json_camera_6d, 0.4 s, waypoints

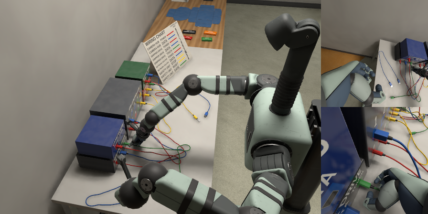R -149 196 1374, -61 75 26, 28 -11 95, 15, tips 14 20 90, 14 58 92, 5 37 62, -8 34 55. L -82 234 832, 31 -12 94, 69 -65 -31, 15, tips 14 -20 90, 14 -58 92, 5 -36 63, -8 -34 55. Base. Camera 1867, -1 -76 -65
{"right": {"position": [-0.149, 0.196, 1.374], "rotation": [-0.740, -0.658, 0.141, 0.278, -0.109, 0.954], "gripper": 0.015, "thumb": [0.014, 0.020, 0.090], "index": [0.014, 0.058, 0.092], "middle": [0.005, 0.037, 0.062], "ring": [-0.008, 0.034, 0.055]}, "left": {"position": [-0.082, 0.234, 0.832], "rotation": [-0.651, -0.749, 0.119, 0.694, -0.652, -0.307], "gripper": 0.015, "thumb": [0.014, -0.020, 0.090], "index": [0.014, -0.058, 0.092], "middle": [0.005, -0.036, 0.063], "ring": [-0.008, -0.034, 0.055]}, "base": [0.000, 0.000, 0.000]}

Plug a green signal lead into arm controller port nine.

{"right": {"position": [-0.138, 0.151, 1.318], "rotation": [-0.819, -0.573, 0.018, 0.147, -0.179, 0.973], "gripper": 0.015, "thumb": [0.014, 0.020, 0.091], "index": [0.014, 0.058, 0.092], "middle": [0.006, 0.036, 0.062], "ring": [-0.008, 0.034, 0.055]}, "left": {"position": [-0.082, 0.234, 0.832], "rotation": [-0.651, -0.749, 0.119, 0.694, -0.652, -0.307], "gripper": 0.014, "thumb": [0.014, -0.020, 0.090], "index": [0.014, -0.058, 0.092], "middle": [0.005, -0.036, 0.063], "ring": [-0.009, -0.034, 0.055]}, "base": [0.000, 0.000, 0.000]}
